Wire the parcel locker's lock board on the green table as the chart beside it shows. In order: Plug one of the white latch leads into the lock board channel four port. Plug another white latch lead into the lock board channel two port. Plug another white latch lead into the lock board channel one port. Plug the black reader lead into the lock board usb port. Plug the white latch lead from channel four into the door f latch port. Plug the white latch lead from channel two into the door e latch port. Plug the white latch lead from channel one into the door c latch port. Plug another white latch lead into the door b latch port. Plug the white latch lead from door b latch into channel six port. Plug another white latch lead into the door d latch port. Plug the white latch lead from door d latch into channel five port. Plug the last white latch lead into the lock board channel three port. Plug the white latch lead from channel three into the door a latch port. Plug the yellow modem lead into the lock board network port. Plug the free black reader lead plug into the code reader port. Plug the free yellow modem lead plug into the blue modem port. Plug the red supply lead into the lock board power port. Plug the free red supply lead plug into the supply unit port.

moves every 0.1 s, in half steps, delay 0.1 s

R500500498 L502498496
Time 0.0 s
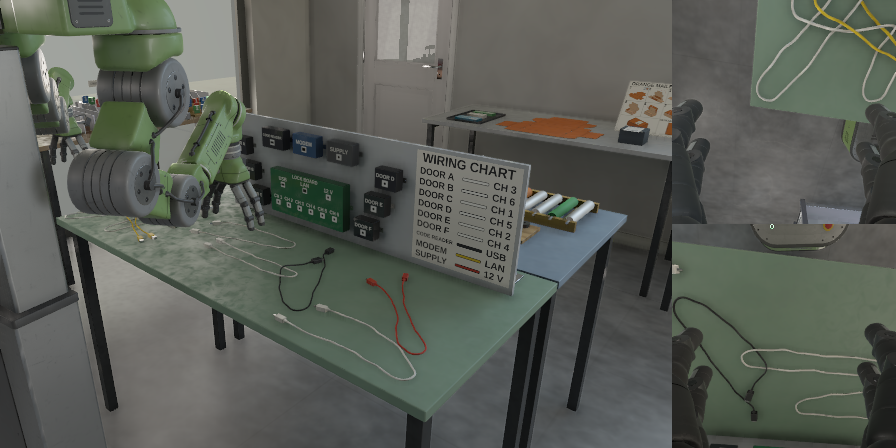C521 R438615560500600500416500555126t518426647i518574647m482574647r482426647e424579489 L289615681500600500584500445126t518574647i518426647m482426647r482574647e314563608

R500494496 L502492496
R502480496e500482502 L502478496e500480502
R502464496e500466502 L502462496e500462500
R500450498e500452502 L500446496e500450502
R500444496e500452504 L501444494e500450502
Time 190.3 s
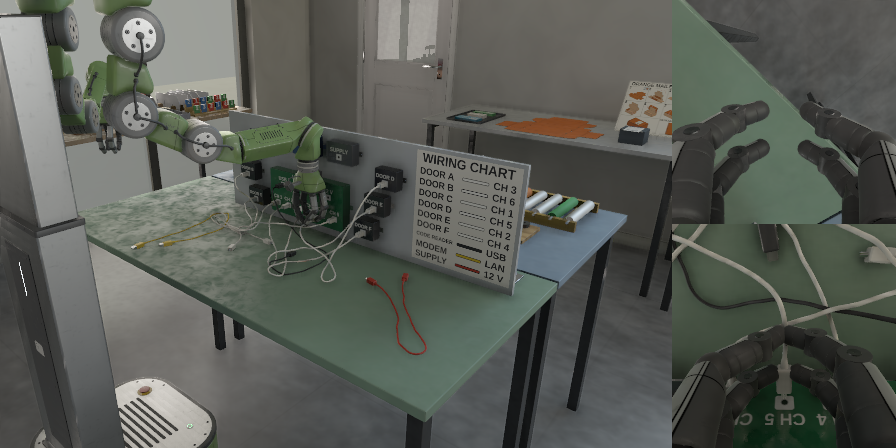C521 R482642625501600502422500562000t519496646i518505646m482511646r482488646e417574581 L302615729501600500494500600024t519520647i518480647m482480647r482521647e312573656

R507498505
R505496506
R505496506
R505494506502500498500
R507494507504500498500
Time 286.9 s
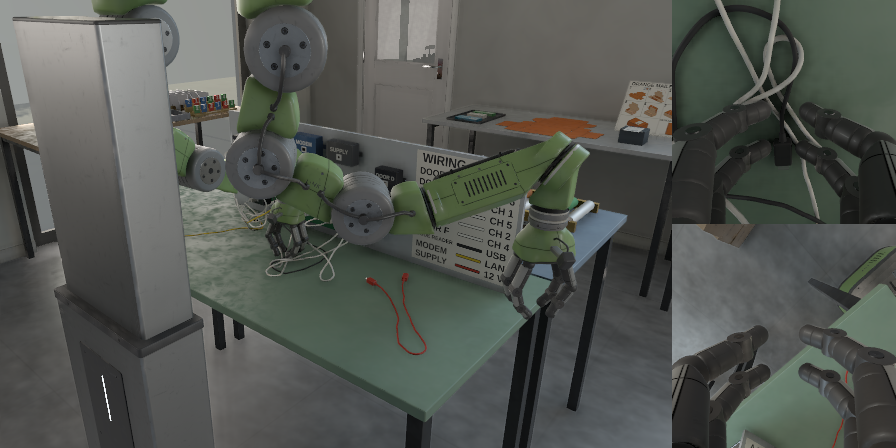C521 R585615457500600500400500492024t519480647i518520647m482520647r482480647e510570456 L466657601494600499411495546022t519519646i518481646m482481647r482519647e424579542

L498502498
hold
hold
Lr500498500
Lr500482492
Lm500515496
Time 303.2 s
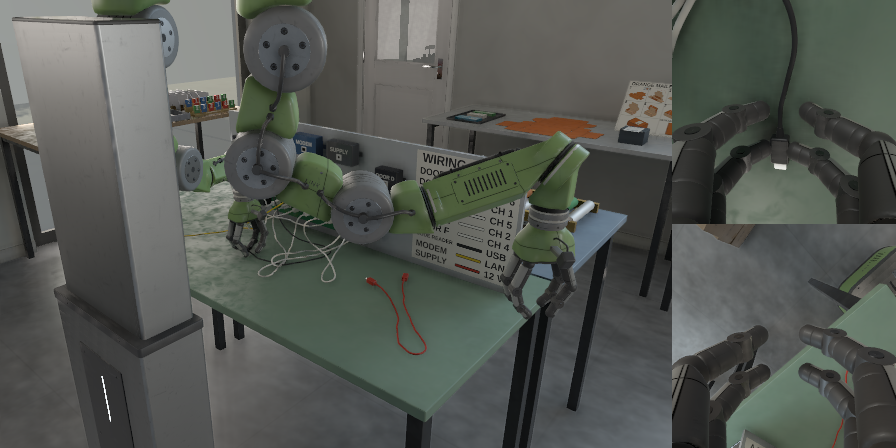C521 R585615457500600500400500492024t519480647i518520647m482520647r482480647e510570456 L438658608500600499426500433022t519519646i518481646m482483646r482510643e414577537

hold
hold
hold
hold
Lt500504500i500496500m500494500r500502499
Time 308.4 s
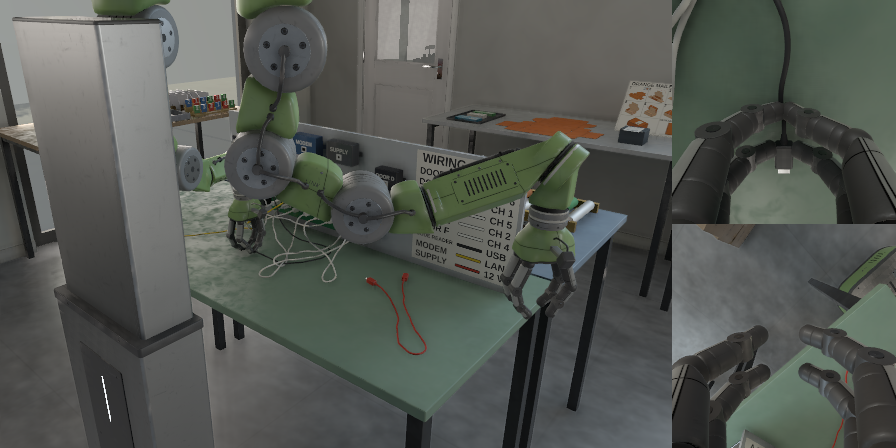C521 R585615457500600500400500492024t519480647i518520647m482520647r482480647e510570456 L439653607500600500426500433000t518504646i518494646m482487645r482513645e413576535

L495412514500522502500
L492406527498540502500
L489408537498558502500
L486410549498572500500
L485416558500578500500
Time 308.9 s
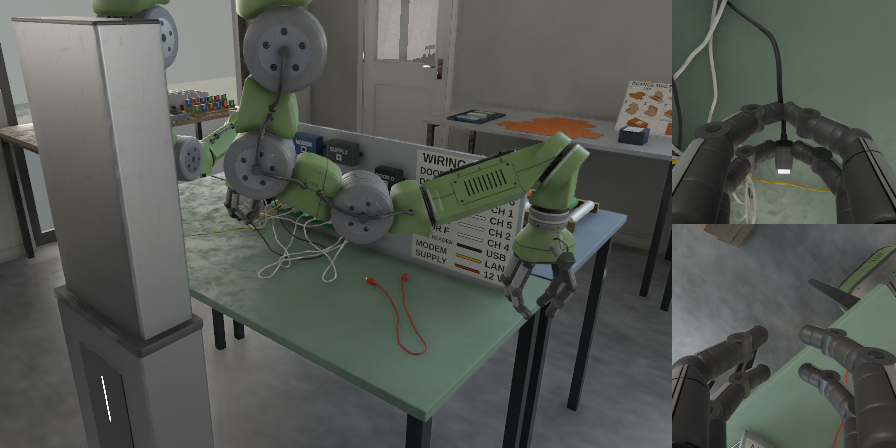C521 R585615457500600500400500492024t519480647i518520647m482520647r482480647e510570456 L437631613499600500408499461000t518504646i518494646m482487645r482513645e415570541

L484418564500582500500
L484422568500582500500
L484424572500582500500
L486424573500580500500
L491424575502570500500
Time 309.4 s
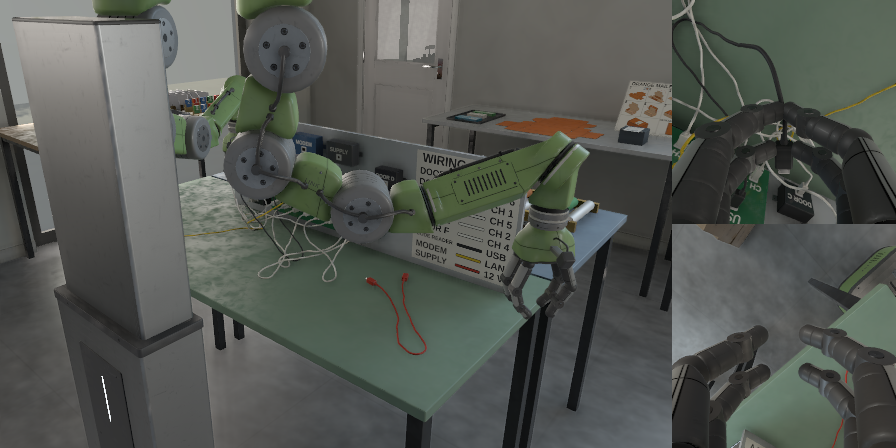C521 R585615457500600500400500492024t519480647i518520647m482520647r482480647e510570456 L434610631500600500405500531000t518504646i518494646m482487645r482513645e417561559

L497428579502558500500
L509440578502540500500
L521452574504522500500
L530472564504508500500
L535488551
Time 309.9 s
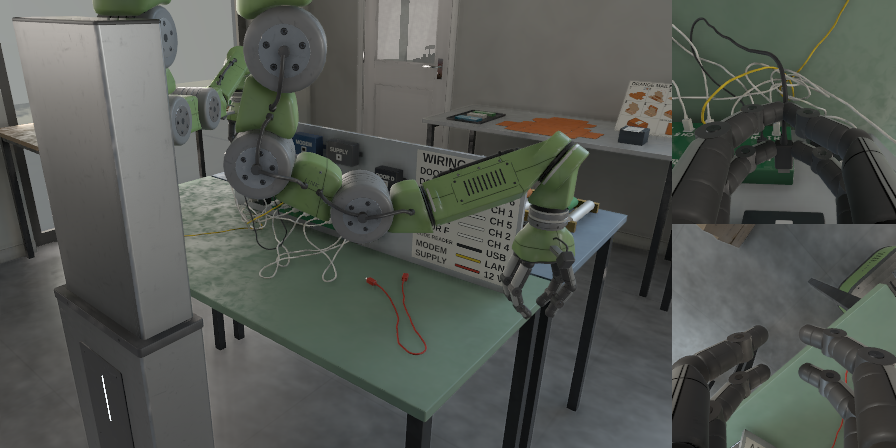C521 R585615457500600500400500492024t519480647i518520647m482520647r482480647e510570456 L436595650500600501424500565000t518504646i518495646m482487645r482513645e420549578

L531498533
L520498520
L509498507
L502498500502500498500
hold
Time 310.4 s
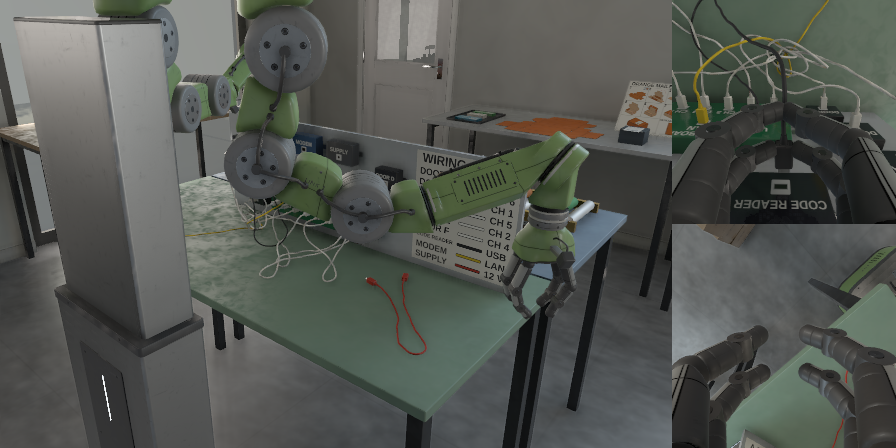C521 R585615457500600500400500492024t519480647i518520647m482520647r482480647e510570456 L441595657500600501424499565000t518504646i518495646m482487645r482513645e423546583

hold
hold
L504494504502504500500
L509490507500506500500
L509490509
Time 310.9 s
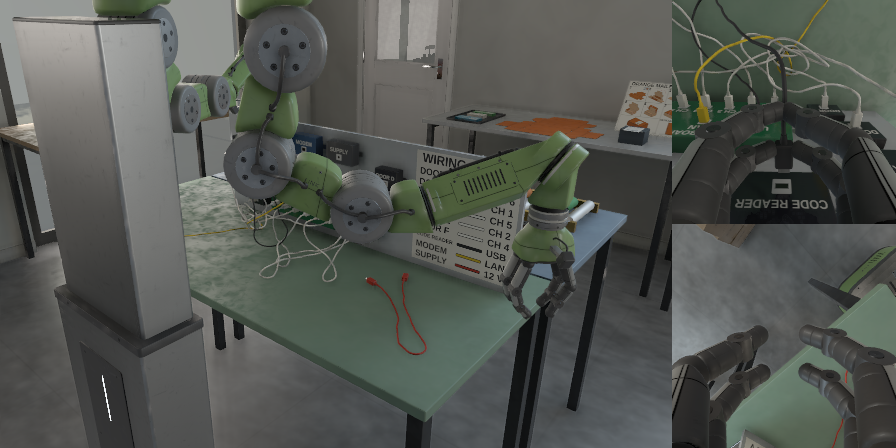C521 R585615457500600500400500492024t519480647i518520647m482520647r482480647e510570456 L442594658501600502425499566000t518504646i518495646m482487645r482513645e424545583

L507496507500502498500
L505498506
L504496504
L504496502
L504496504502500500500
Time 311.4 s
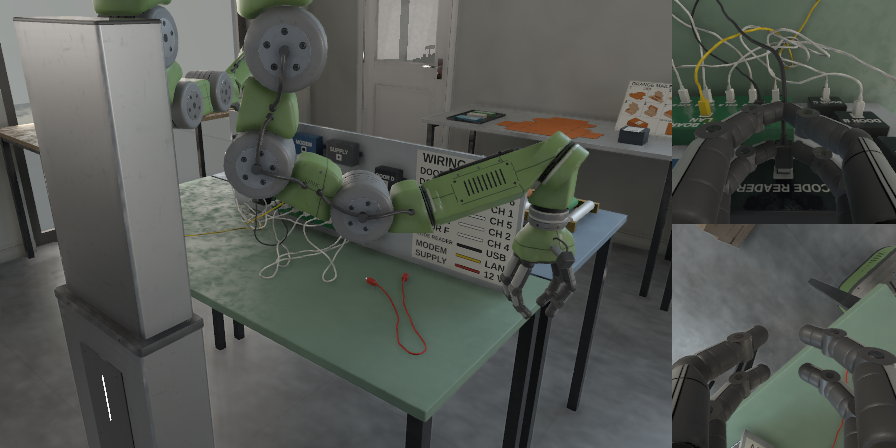C521 R585615457500600500400500492024t519480647i518520647m482520647r482480647e510570456 L444594660502600502426500567000t518504646i518495646m482487645r482513645e424544585

hold
hold
hold
L502496504502500498500
L505496506
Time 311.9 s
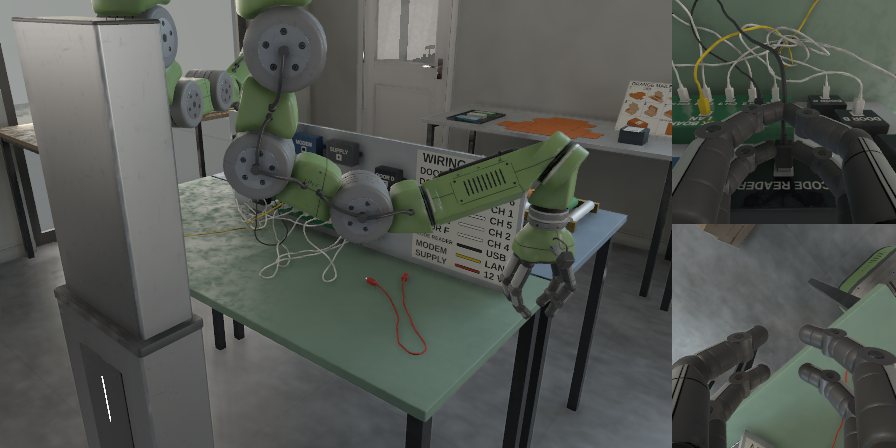C521 R585615457500600500400500492024t519480647i518520647m482520647r482480647e510570456 L444593660502600502426500567000t518504646i518495646m482487645r482513645e425544585

L507496507504500498500
L507498507504500498500
L509498507504500496500
L509498507504500496500
L507496507
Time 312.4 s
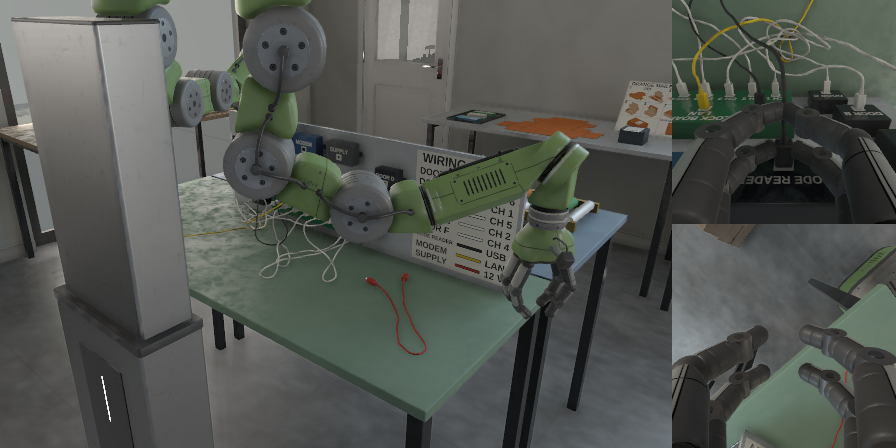C521 R585615457500600500400500492024t519480647i518520647m482520647r482480647e510570456 L445594662503600504426500568000t518504646i518495646m482487645r482513645e425544586

L509496509504498496500
L511496513506500495500
hold
L513496513t500469477
hold
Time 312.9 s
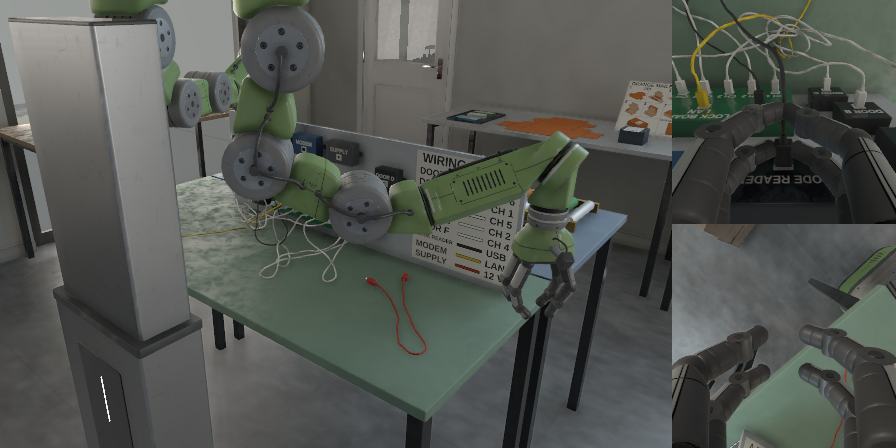C521 R585615456500600501400500492024t519480647i518520647m482520647r482480647e510570456 L445594662505600506426500568000t518504646i518495646m482487645r482513645e424545586

Lr500457469
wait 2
L507496507
L502496500
L500498498
L498498496
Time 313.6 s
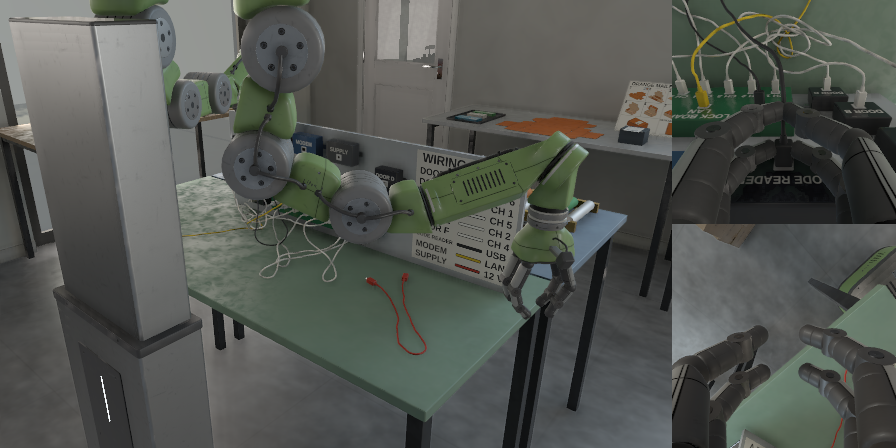C521 R585615456500600500400500492024t519480647i518520647m482520647r482480647e510570456 L445594662505600506426500568000t518504646i518495646m482487645r482513645e424546585

hold
hold
Li500544464m500543469
Lt500479486i500533477m500534480r500466480
L500496498t500499497i500508494m500512495r500488495
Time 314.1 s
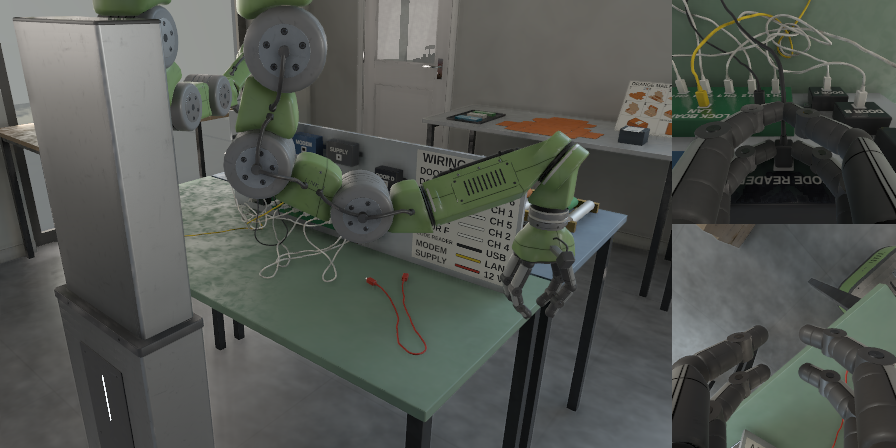C521 R585615457500600500400500492024t519480647i518520647m482520647r482480647e510570456 L445594662506600506426500568000t518504646i518495646m482487645r482513645e424546584

Lt500514501i500488500m500495501r500505501
L500494498t500516501i500484501m500493501r500507501
L500494498m500492501r500507501
L495490494t500506501i500492502
L491482489498500502500t500501500m500498500r500501500
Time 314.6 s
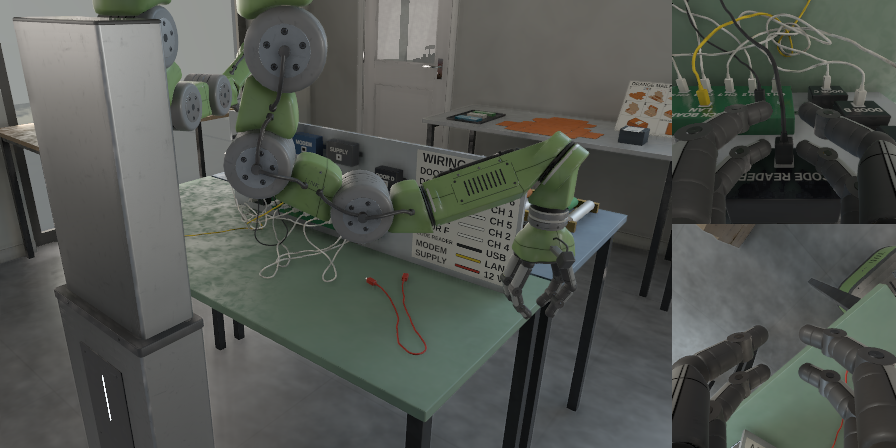C521 R585615457500600500400500492024t519480647i518520647m482520647r482480647e510570456 L445593661506600506426500568024t518520647i518480647m482479647r482520647e423546584

L480470478
L469462465496498502500m500501500e488498481
L455468448494498505500e481506472
L445478441494496505500i500500499
L437498443494488505500
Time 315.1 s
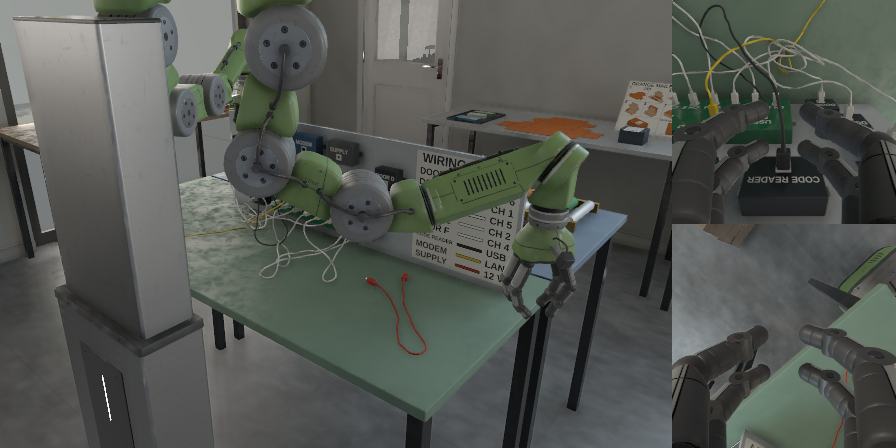C521 R585615457500600500400500492024t519480647i518520647m482520647r482480647e510569456 L436585652503600504425499567024t518520646i518480647m482480647r482520647e420546577

Re502502500 L433516450492476503500e472504460
Re502504500 L434530458492460503500e473506462
L437538463494448503500
L441544467498432502500
L443544469498420500500
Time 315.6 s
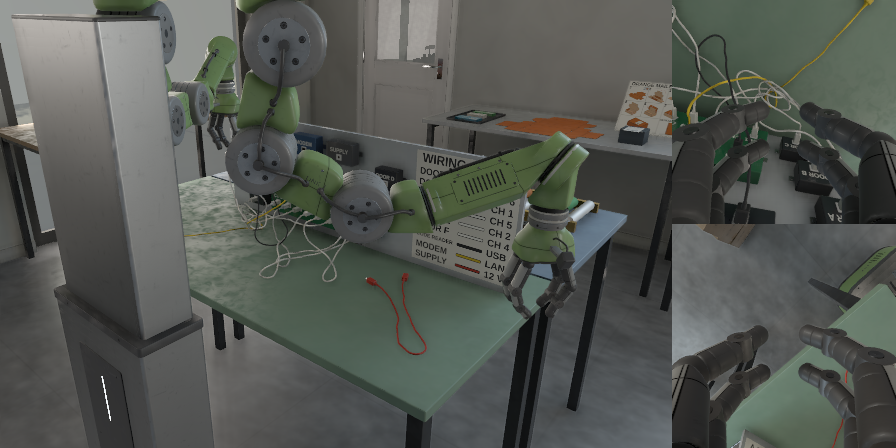C521 R585615457500600500400500492024t519480647i518520647m482520647r482480647e510570456 L420593642500600501406500534024t518520646i518480646m482480647r482520647e413550567

L445546473500410500500
L446546477500406500500
L446546479500404500500
L446546483500404500500
L446546485500404500500
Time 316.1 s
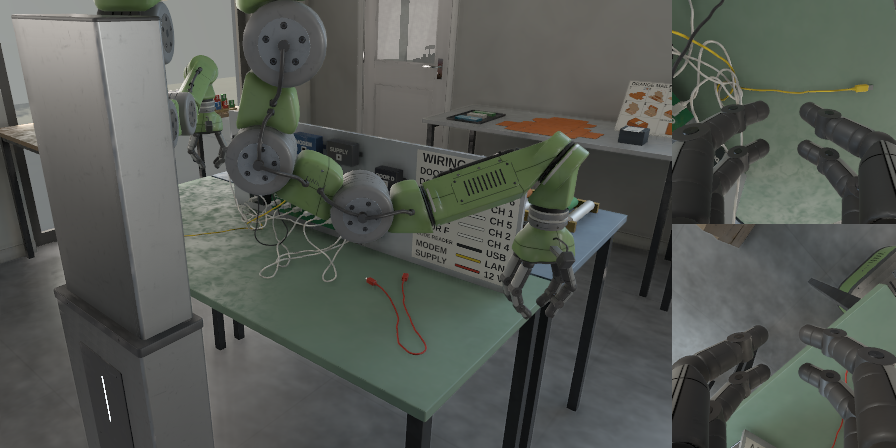C521 R585615457500600500400500492024t519480647i518520647m482520647r482480647e510570456 L408604636500600501408500461024t518520646i518480646m482480647r482520647e408553560

L445546487500404500500
L441546487500404500500
L439546489500404500500
L437546490500406500500e482516498
L435546490500410502500
